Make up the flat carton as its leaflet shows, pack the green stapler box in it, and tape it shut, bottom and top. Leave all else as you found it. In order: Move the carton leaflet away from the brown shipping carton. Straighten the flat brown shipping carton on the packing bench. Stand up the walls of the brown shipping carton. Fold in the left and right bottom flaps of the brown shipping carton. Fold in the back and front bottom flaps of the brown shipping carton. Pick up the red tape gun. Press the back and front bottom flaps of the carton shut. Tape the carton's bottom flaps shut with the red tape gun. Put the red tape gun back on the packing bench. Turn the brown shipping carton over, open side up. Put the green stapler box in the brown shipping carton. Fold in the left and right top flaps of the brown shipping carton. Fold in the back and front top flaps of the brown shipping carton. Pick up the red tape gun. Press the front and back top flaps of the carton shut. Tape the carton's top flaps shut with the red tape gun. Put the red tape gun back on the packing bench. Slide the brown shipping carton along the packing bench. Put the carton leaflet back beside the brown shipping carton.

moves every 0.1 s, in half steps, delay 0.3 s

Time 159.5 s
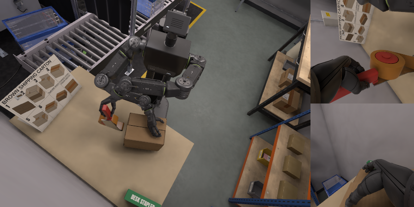C561 R554750335574560470476481405081t519491603i518590604m503589605r489590602l476590585e460737404 L475719340504568426595474481016t512477604i518448605m504449605r490451601l478452591e569682368

Rl499502498
Rl499502498
Rl499502498
Rl499501498
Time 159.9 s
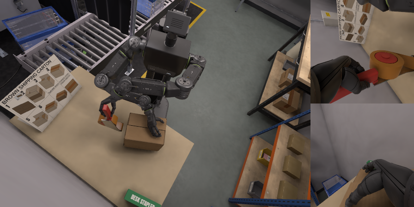C561 R554750335574560470476481405081t519491603i518590604m503589605r490590602l476589585e460737404 L475719340504568427595474481016t513477604i518448605m503449605r490451600l477453591e569682368

Rl499501498
Rl498502498
Rl498502497
Rl498502497
Rl499502498
Rr497496502l499501498
Rl499501498
Rl499501498
Rr497496501l499502497
Rl498502497
Rl498502497
Rl498502498
Rl499501498
Rl499501498
Rr497496501l499501498
Rl499502497
Rl499502497
Rl499502497
Rl499502498
Rl499502498
Rl498502498
Rl498502498
Rr497496500l498501498
Rl499501498
Rl499501498
Rr497496501l499502497
Rl499502497
Rr497496502l499502497 Li498523489m501510496r501509496
Rl499501498
Rl498501498
Rl498501498
Rl498502498
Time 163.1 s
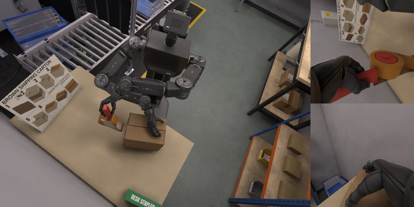C561 R554750335574560470476481405081t519492603i518590604m503589605r490590602l476590585e460737404 L475719340504568426595474481016t513477604i519448605m504449605r490451600l477453591e569682368

Rl499502497
Rl499502497
Rl499502498
Rl499501498
Rl499501498
Rl499501498
Rl499502497 L507496502
Rl499502497 L514498505498502500500
R502510500l498502497 L527496508496504499500e521508485
R502512500l498502498 L538494512495506495500i498524488m500509496e530508480
Rl498502498 L549490509496508491500e538504479
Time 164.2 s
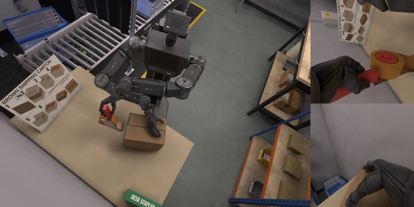C561 R554750335574560470476481405081t519492603i518590604m503589605r490590602l476589585e460737404 L476719340503568426595474481016t513477604i519448605m504449605r490451600l477453591e570682368

Rl499501498 L557486505497510488500e543490482
R501512498l499501498 L560484500500512484500i501523489
Rl499501498 L559484496500514482500e543478490
Rl499502497 L556484495500516482500e539474493
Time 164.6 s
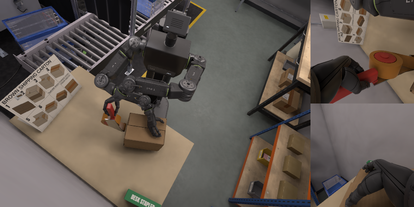C561 R554750335574560470476481405081t519492603i518590604m503589605r490590602l476590585e460737404 L482718341503565424593470478015t513477604i515448605m503449605r490452600l477453591e576682365

Rl499502497 L552488494500518482500
Rl499502497 L546488493500516484500t496461478i503526488m501510496l500499501
Rl499502497 L538490495501512485500
Rl499502498 L528490497t492463478i503528487
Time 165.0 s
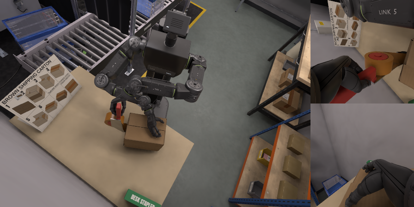C561 R554750335574560470476481405081t519492603i518590604m503589605r490590602l476589585e460738404 L491716340502565424587462470014t518474604i513445605m503450605r490456598l477454590e583679363

Rl498502498 L518492498500504492500t491463478i503530486r500501500l500501500
Rl498502498 L512494499
Rr496497502l498502498
Rl499502497 Li503530486m501510495r499496503l500499500
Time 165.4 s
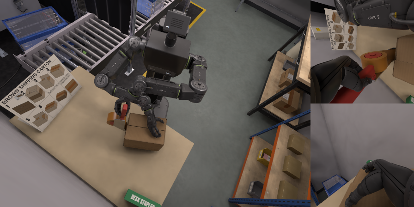C561 R554750335574560470476481405081t519492603i518590604m503589605r490590602l476589585e460738404 L495715340501565424584458465013t522473604i514444606m503450605r491459597l477453591e587678362

Rl499502497
Rl499502497
Rl499500499 Lt489463478r500501500l500501500
Rr496497500l500499501
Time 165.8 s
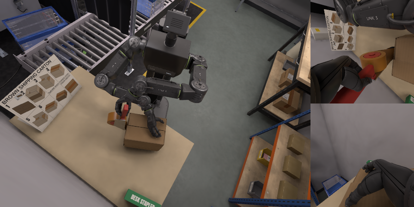C561 R554750335574560470476481405081t519492603i518590604m503589605r490590603l476590585e460738404 L495715340501565424583457465013t522473604i514444605m504450605r490456600l477453591e587678362

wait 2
Rl500499500 Li502531485l500499500
hold
Rl500499501 Lt489463477i502530486
Rl499501500
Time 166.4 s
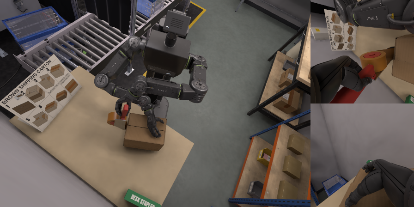C561 R554750334574560470476481405081t519492603i518590604m503589605r490590602l476589585e460738404 L495715339501565424583457465013t523472604i514444606m504450605r490457600l477454591e587678362

hold
Rl500498501
hold
hold
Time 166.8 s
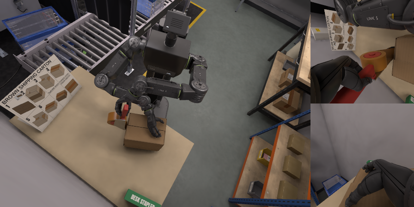C561 R554750334574560470476481405081t519492603i518590604m503589605r490590602l477588586e460737404 L495715340501565424583458465013t523472604i515443606m504450605r490457600l477453591e587678362

Rl500497502
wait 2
Rl499499500
Rr496497501
Rl498501499
Rl498501499
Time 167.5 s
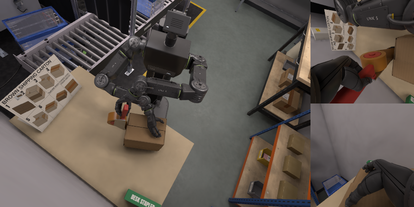C561 R554750334574560470477481405081t519492603i518590604m503589605r490590602l477586587e460737404 L495715340501565424583458465013t523472604i515443606m504450605r490457600l477453591e587678362

hold
Rl498502499
hold
Rl498503498
Rl498503498
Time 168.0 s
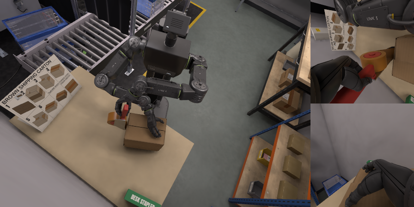C561 R554750334574560470477481405081t519492603i518590604m503589605r489590602l477586587e460737404 L495715340501565424583458465013t523472604i515443606m504450605r490457600l477453591e587678362

hold
Rl497504498
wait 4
Rl500499500
hold
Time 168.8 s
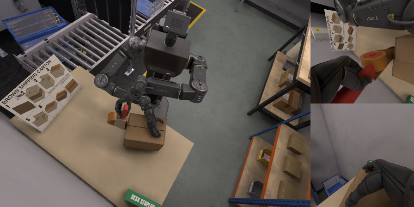C561 R554750334574560470477481405081t519492603i518590604m503589605r489590602l475590584e460737404 L495715340501565424583458465013t523472604i515443606m504450605r490457600l477453591e587678362

hold
Rl500502498
Rl500499501
Rl501500500
Rl501498502
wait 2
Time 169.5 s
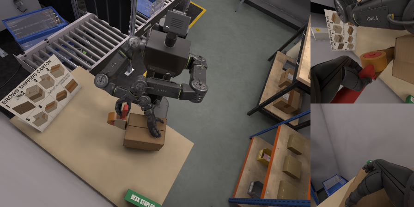C561 R554750334574560470477481405081t519492603i518590604m503589605r489590602l475590584e460737404 L495715340501565424583458465013t523472604i515443606m504450605r490457600l477453591e587678362

Rr497497500
hold
hold
hold
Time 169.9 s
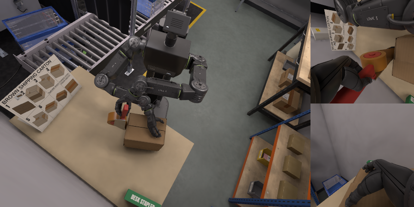C561 R554750334574560470477481405081t519492603i518590604m503589605r489590602l476589585e460737404 L495715340501565424583458465013t523472604i515443606m504450605r490457600l477453591e587678362

Rl500499501
Rr497497502
hold
hold
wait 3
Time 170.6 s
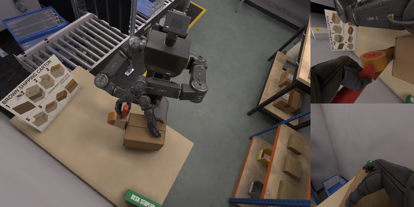C561 R554750335574560470476481405081t519492603i518590604m503589605r490590602l477588586e460738404 L495715340501565424583458465013t523472604i515443606m504450605r490457600l477453591e587678362

Rr497498501
hold
hold
hold
Rr497498500l499499501
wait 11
Rr496498501
Rl499500500
hold
hold
hold
hold
hold
hold
L506496499499500494500
L508496498498500492500
L509494496498498490500
L511494493499498488500
L512492491499498486500
